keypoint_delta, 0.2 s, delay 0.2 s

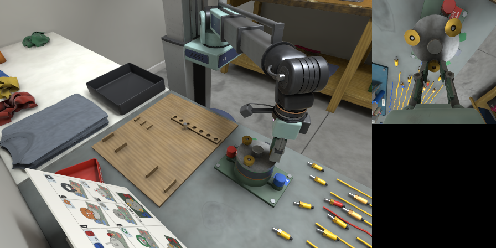R 210 458 374, 0 100 0, 31 0 95, 26. Camera 581, -4 68 74, 100 6 0

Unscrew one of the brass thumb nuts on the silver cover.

R500500499535500486466500514
